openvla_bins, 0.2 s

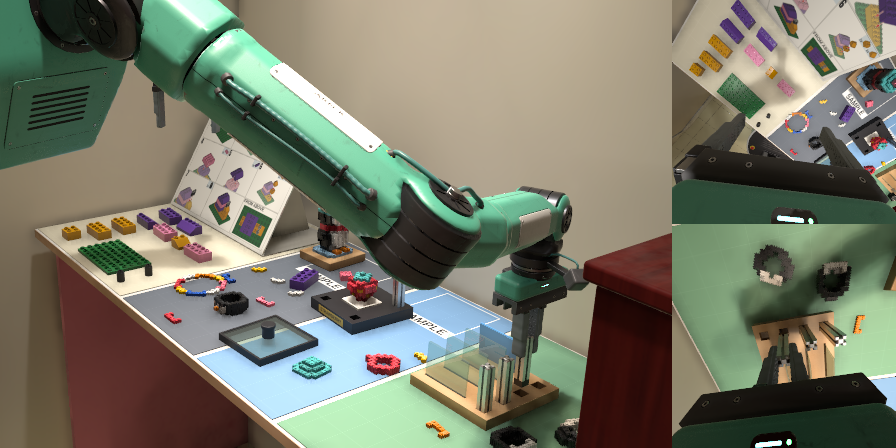R 282 182 1327, -2 94 34, -80 18 -57, 15. L -297 -201 1787, -2 94 34, 95 12 -28, 110. Base. Camera 709, 2 -94 -34

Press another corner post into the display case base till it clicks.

124 96 126 128 128 128 1 128 128 128 128 128 128 255 128 128 128
